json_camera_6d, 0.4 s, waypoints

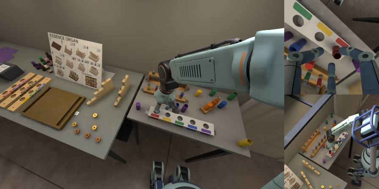R 102 66 563, 1 59 81, -99 -13 10, 40, tips 0 -28 146, 24 14 147, -24 14 146. Base. Camera 592, 0 -59 -81
{"arm": {"position": [0.102, 0.066, 0.563], "rotation": [-0.163, 0.797, -0.581, -0.987, -0.128, 0.102], "gripper": 0.040, "thumb": [0.000, -0.028, 0.146], "index": [0.024, 0.014, 0.147], "middle": [-0.024, 0.014, 0.146]}, "base": [0.000, 0.000, 0.000]}

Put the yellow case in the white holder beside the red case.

{"arm": {"position": [0.237, 0.103, 0.521], "rotation": [-0.164, 0.797, -0.582, -0.987, -0.127, 0.103], "gripper": 0.040, "thumb": [0.000, -0.028, 0.146], "index": [0.024, 0.014, 0.147], "middle": [-0.024, 0.014, 0.146]}, "base": [0.000, 0.000, 0.000]}
